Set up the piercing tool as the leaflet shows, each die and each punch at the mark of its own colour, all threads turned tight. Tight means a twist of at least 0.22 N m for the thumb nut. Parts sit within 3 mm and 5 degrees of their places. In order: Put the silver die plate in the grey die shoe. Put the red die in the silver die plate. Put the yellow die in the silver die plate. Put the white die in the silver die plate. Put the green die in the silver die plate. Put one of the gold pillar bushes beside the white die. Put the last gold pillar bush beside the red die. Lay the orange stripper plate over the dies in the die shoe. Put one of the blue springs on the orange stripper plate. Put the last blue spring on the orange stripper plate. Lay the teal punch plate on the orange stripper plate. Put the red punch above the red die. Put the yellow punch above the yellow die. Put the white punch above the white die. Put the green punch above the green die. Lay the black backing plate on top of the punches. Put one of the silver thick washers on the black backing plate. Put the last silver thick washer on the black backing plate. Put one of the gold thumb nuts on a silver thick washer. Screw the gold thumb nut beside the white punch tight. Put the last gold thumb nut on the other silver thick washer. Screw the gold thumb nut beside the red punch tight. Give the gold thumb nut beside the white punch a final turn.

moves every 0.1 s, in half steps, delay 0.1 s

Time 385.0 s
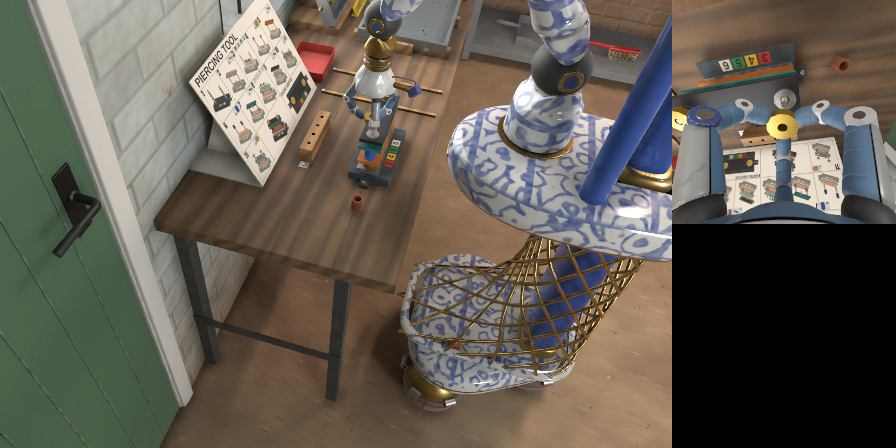C549 R535711506500600500415500447028t500476632i518511632m481510631e581584486

R505508496501500497500
R505508496e493504488
R505508496501500497500
R505508496
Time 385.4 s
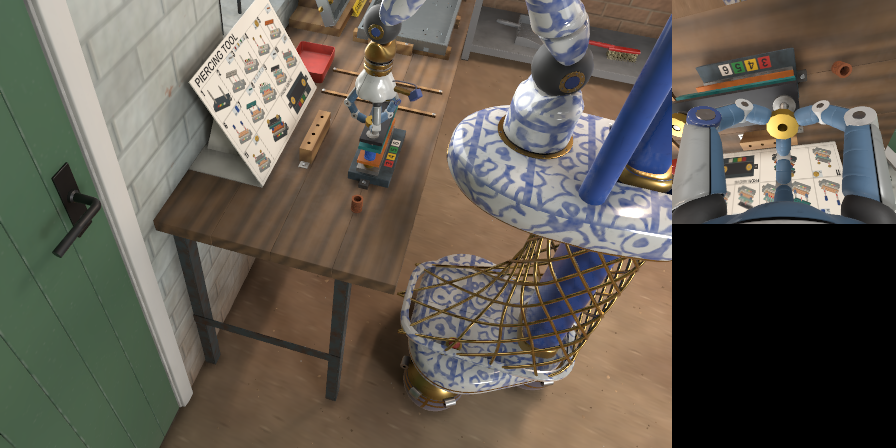C549 R536713505502600501416502446028t500476632i518511632m481510631e579584485

R504508498
R502510499
R500510500
R500508500
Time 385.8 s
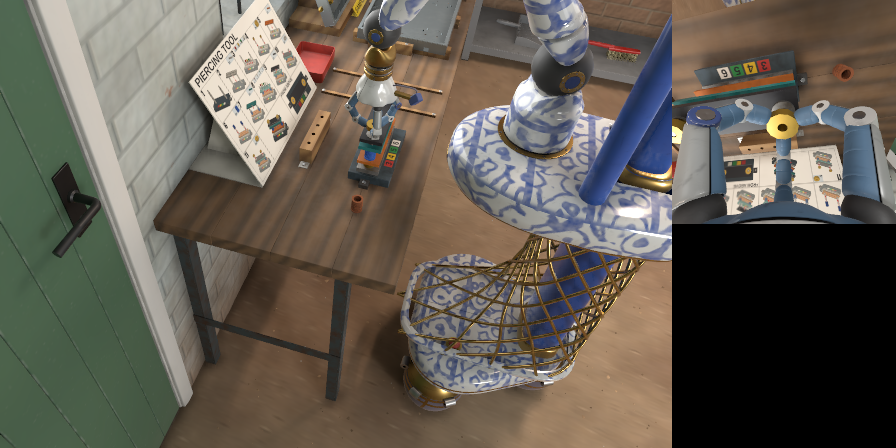C549 R536715504503600501416503447028t500476632i518511632m481510631e578585484

R500508500
R500510500
hold
hold
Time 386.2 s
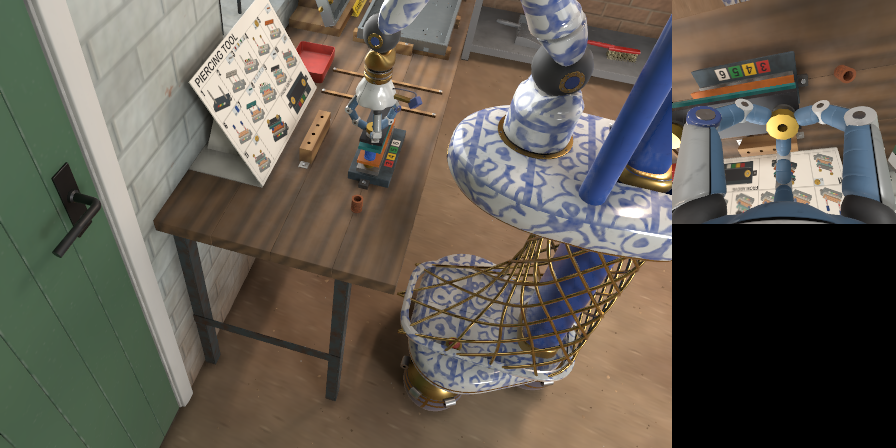C549 R537717504503600501416503447028t500476631i518511632m481510631e576586485

R500500500
hold
Rm507497497
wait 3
R498500501500546500500t500508496i490494495m510495495
R498500501500592500500t500508495i489494494
R498502501499608498500
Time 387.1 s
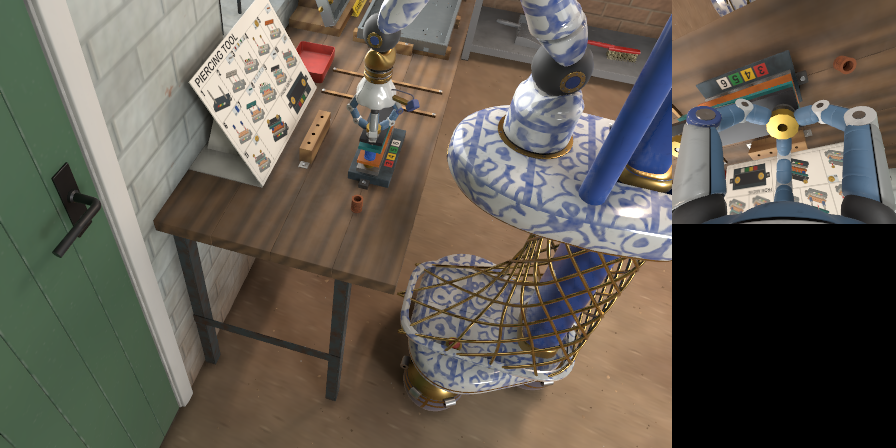C549 R537717505503600501405503469028t500476631i518510632m482511631e576587484

R500502500499608498500
R500502500500608500500e490508472
R501502502500608500500
R500502500499608498500
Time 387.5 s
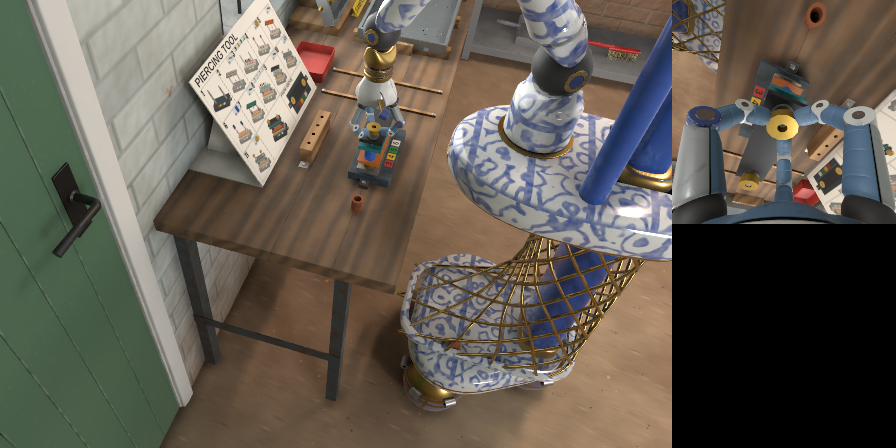C549 R537717505502600498418502558027t500477631i518510632m482511631e574588477

R500502500499608498500
R500502500499608498500
R502502499499608498500e493514464
R502502499499608498500
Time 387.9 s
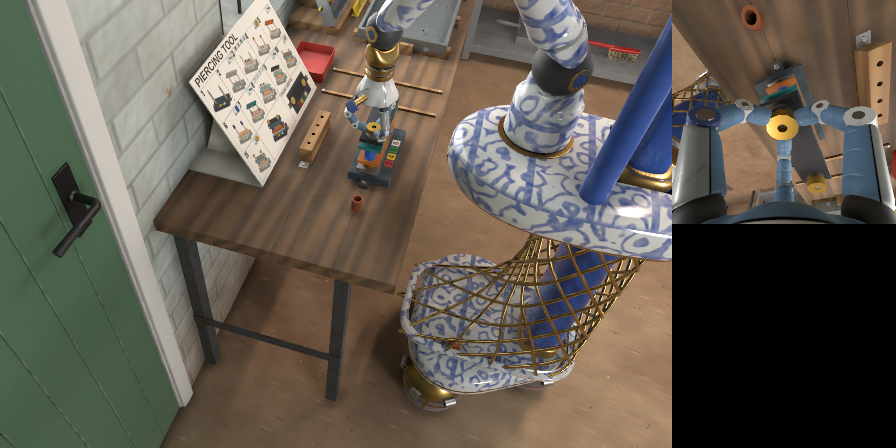C549 R537717505500600497478503597027t500477631i518510632m482511631e573590473

R502502499499608498500
R502504499499608498500
R502504499501610497500e492520456
R503504497501610497500
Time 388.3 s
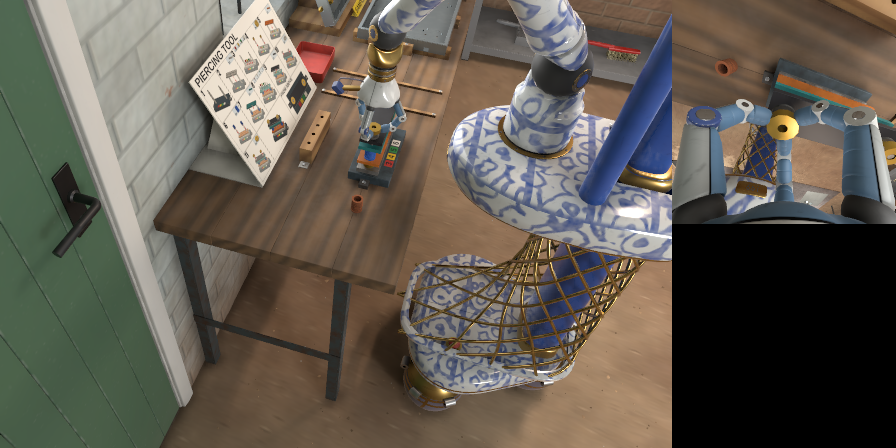C549 R537717505498600498557503582027t500477631i518510632m482511631e572593465

R503504497499608498500
R503504497499608498500e490528456
R503504497501600497500t500506497i491496496m507495496
R501504497499566498500t500502499i497499499m503498499
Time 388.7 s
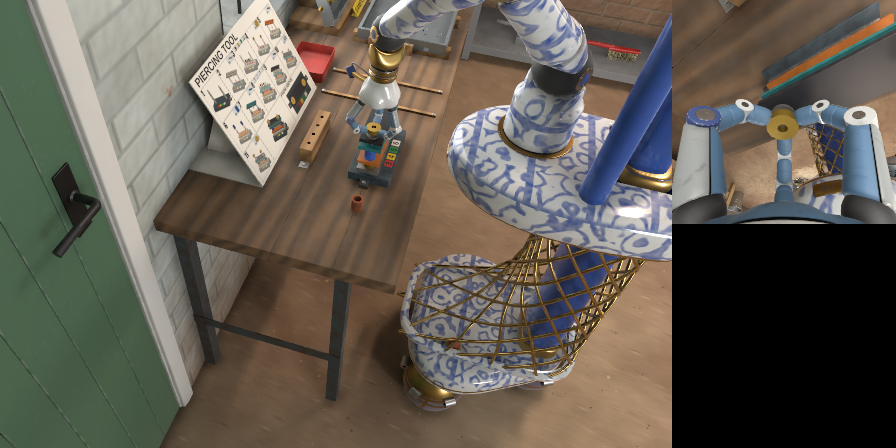C549 R537717505497600500599503513027t500477631i518510631m482511631e570598456

R502504499500528500500t500499500i500500501m500501500
R502504499500508500500t500499500i501501500m499501500
R499504498500494500500t500498500i501501500m498501500
R499502498500452500500t500498500i501501500m498501500
